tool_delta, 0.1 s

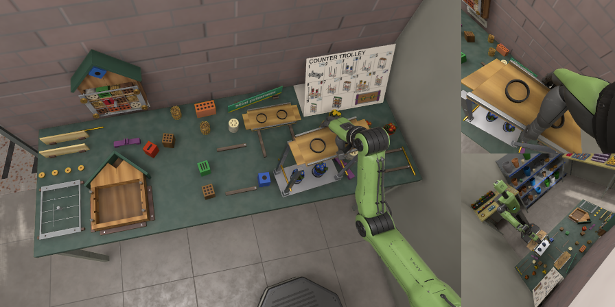R 341 964 446, 6 100 -1, -33 3 94, 96, tips 18 -15 121, 21 111 120, 4 110 124, -13 110 120. Base. Camera 1381, -1 92 38, 100 1 0

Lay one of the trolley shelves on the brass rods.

R501500506500500500500t497531503i500476506m500480502r501492502 B500500500
